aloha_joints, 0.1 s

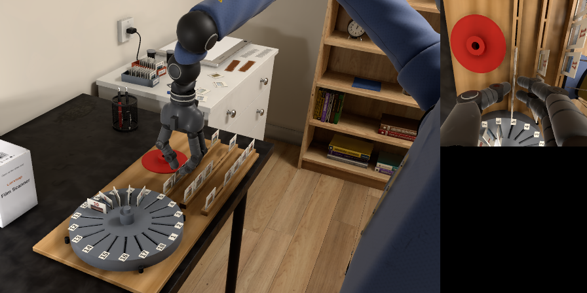R joints 123 22 -119 116 -63 20 -9, 664 -40 73, 0 0 -100, -98 -18 -1, 10, tips 0 -17 176, 15 16 178, -15 16 178. Torso joints 461. Camera 64 755 700, 45 -74 -50, -83 -55 7
[2.139, 0.392, -2.081, 2.027, -1.099, 0.343, -0.165, 0.07, 0.000, -0.017, 0.176, 0.015, 0.016, 0.178, -0.015, 0.016, 0.178, 0.461]

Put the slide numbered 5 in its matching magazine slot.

[2.134, 0.390, -2.082, 2.027, -1.097, 0.336, -0.163, 0.07, 0.000, -0.016, 0.176, 0.015, 0.016, 0.178, -0.015, 0.016, 0.178, 0.461]
